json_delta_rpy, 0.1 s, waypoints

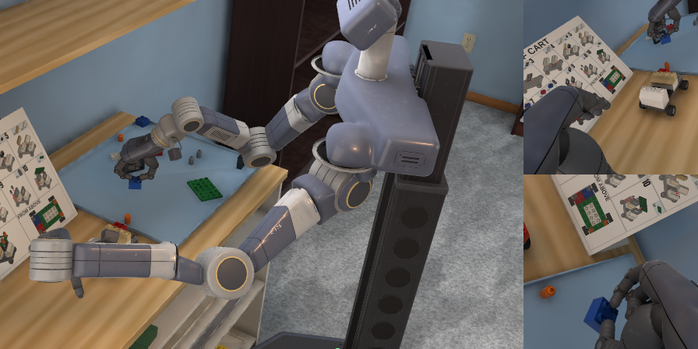R 548 -110 95, 6 -18 -98, 98 18 3, 7, tips 18 31 107, 18 62 108, 7 45 63, -10 43 56, -22 41 51. L 583 337 170, -11 -33 -94, -50 83 -24, 96, tips 15 12 123, 21 -106 124, 4 -106 125, -13 -107 122, -28 -104 102. Base. Camera 258 1388 1098, -1 -85 -53, -99 -5 11

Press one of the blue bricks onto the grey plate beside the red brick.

{"right": {"position": {"x": -15.2, "y": 93.1, "z": 4.1}, "rotation": {"roll": 0.2, "pitch": -0.1, "yaw": -17.5}, "grip": 0.00, "thumb": {"thumb_x": 0.7, "thumb_y": 8.7, "thumb_z": -4.5}, "index": {"index_x": 1.0, "index_y": -8.3, "index_z": -4.0}, "middle": {"middle_x": 0.0, "middle_y": 0.0, "middle_z": -0.1}, "ring": {"ring_x": -0.3, "ring_y": -0.5, "ring_z": 0.2}, "little": {"little_x": 0.7, "little_y": -0.9, "little_z": 0.8}}, "left": {"position": {"x": 0.0, "y": 0.2, "z": 0.1}, "rotation": {"roll": 0.4, "pitch": 0.0, "yaw": 0.3}}}
